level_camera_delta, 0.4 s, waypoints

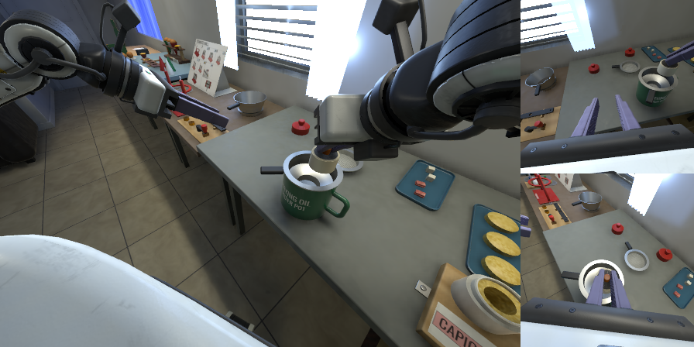R 136 204 287, 0 73 68, 100 0 0, 14. L -102 194 390, 65 60 46, 58 0 -81, 39. Base. Camera 411, 0 70 71, 100 0 0

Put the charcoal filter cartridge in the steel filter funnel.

R489523519500501500486 L500500500 B500500500
